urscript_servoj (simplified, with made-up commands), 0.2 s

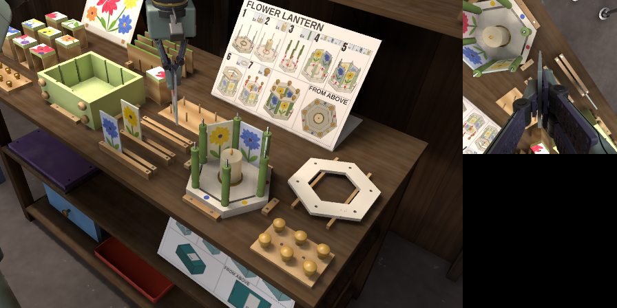R joints -23 108 68 110 64 103 58, 557 -245 274, 0 1 -100, -47 88 0, 3. Torso joints 618. Camera -140 -526 701, 75 17 -64, 25 -97 4
servoj([-0.4043, 1.8932, 1.1829, 1.9260, 1.1227, 1.8042, 1.0147])
rq_move(249)
set_torso([0.618])

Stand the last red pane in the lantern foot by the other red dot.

servoj([-0.3425, 1.8758, 1.1873, 1.8892, 1.1475, 1.8187, 1.1592])
rq_move(255)
